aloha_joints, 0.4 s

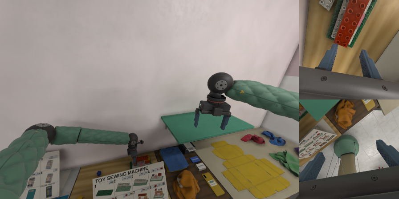R joints 94 53 -74 124 -77 105 -106, 610 -198 582, 0 0 -100, 0 -100 0, 110. L joints 78 48 -107 103 75 -67 2, 723 250 119, 0 0 -100, -84 -54 -1, 47. Torso joints 855. Base. Camera 157 17 874, 92 16 -36, 17 -99 0
[1.363, 0.843, -1.861, 1.803, 1.303, -1.173, 0.036, 0.43, 1.642, 0.917, -1.285, 2.166, -1.346, 1.825, -1.858, 1.00, 0.855, 0.000, 0.000, 0.000]

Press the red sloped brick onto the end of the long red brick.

[1.348, 1.039, -1.878, 1.901, 1.272, -1.139, 0.108, 0.43, 1.642, 0.916, -1.285, 2.164, -1.345, 1.827, -1.858, 1.00, 0.854, 0.000, 0.000, 0.000]
